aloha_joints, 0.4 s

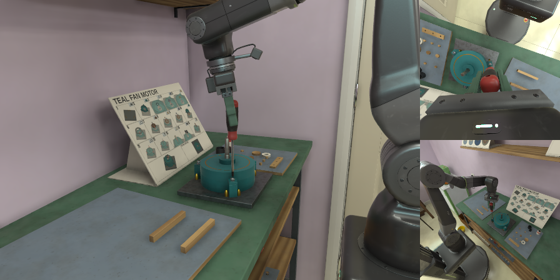R joints 2 20 88 -4 82 158, 449 -91 227, -18 -6 -98, -36 93 1, 33. Torso joints 454. Base. Camera 187 648 403, 39 -88 -28, -92 -40 -3
[0.031, 0.358, 1.535, -0.063, 1.428, 2.751, 0.30, 0.454, 0.000, 0.000, 0.000]

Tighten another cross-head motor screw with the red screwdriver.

[-0.024, 0.302, 1.629, -0.174, 1.293, 2.009, 0.21, 0.454, 0.000, 0.000, 0.000]
